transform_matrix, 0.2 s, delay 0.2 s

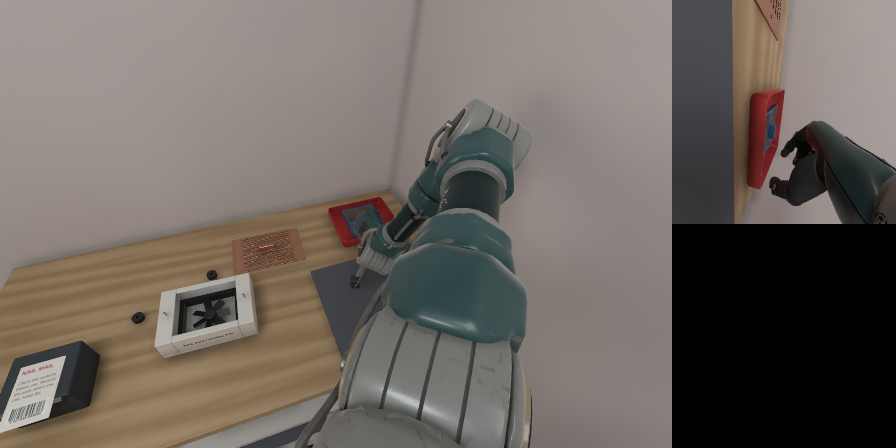R 245 -700 67, -26 -80 -54, 93 -37 9, 19, tips 15 23 124, 15 71 125, 6 44 73, -10 40 66, -22 39 59. Base. Head -64 44. Camera 86 -81 692, 31 -65 -69, -90 -43 0
matrix: 0.273 0.926 -0.261 0.245 0.479 -0.366 -0.798 -0.700 -0.834 0.093 -0.543 0.067; gripper: 0.019; thumb: 0.015 0.023 0.124; index: 0.015 0.071 0.125; middle: 0.006 0.044 0.073; ring: -0.010 0.040 0.066; little: -0.022 0.039 0.059
base: 0.000 0.000 0.000
head: -1.125 0.764

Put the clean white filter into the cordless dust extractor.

matrix: 0.057 0.998 0.003 0.171 0.549 -0.029 -0.836 -0.634 -0.834 0.049 -0.549 0.066; thumb: 0.015 0.022 0.124; index: 0.015 0.070 0.125; little: -0.022 0.039 0.060
